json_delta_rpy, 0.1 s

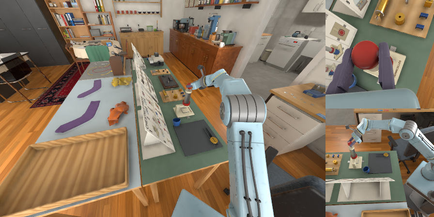R 688 404 1048, 23 82 -53, 96 -28 -1, 36. Base. Camera 11 227 1426, 64 39 -67, 52 -86 0

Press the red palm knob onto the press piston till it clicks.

{"arm": {"position": {"x": 0.1, "y": -0.1, "z": 3.0}, "grip": 0.00}}
